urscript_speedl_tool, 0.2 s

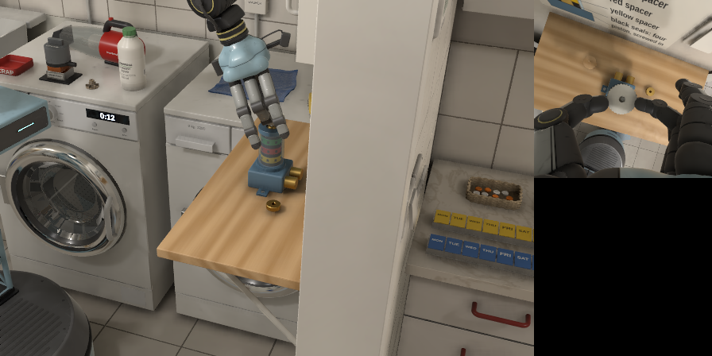R 23 665 1299, 42 91 -8, -6 -6 -100, 39, tips 0 -34 158, 30 95 176, 0 28 161, -30 95 176. Base. Camera 1799, 1 53 85, 100 -2 0

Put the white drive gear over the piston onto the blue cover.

speedl(in_tool([-0.021, -0.006, 0.046, 0.00, 0.00, 0.00]), a=5)
rq_move(213)
set_thumb([0.000, 0.000, 0.000])
set_index([0.000, 0.000, 0.000])
set_middle([0.000, 0.000, 0.000])
set_ring([0.000, 0.000, 0.000])
set_base([0.000, 0.000, 0.00])
